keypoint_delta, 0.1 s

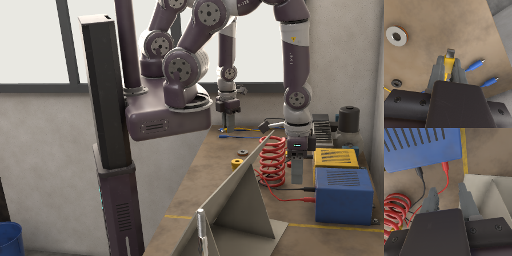R 245 547 1059, 0 100 0, -23 0 -97, 38. L 100 602 1587, -1 100 -1, -52 0 85, 16. Base. Camera 1450, -2 35 94, 100 7 0

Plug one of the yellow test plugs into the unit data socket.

R501500500499501501499501501 L482502537512500489487500512 B500500500
